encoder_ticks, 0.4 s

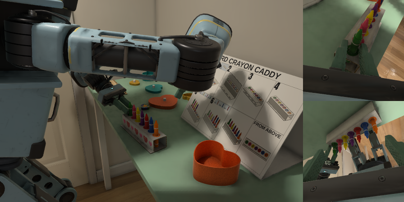R joints 101 40 -79 89 109 -101 -104, 459 -195 193, -42 20 -88, -42 -91 -1, 110. L joints 61 41 -84 123 16 -25 31, 357 -29 70, 32 -85 -43, -93 -36 2, 22. Torso joints 448. Base. Camera -2 -818 500, 46 78 -42, 86 -52 -2
3200,2506,1146,3063,3290,898,865,110,2737,2511,1093,3446,2233,1761,2395,22,448,0,0,2048

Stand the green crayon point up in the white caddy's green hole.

3200,2507,1147,3063,3290,897,865,110,2776,2626,1087,3568,2247,1754,2423,60,448,0,0,2048
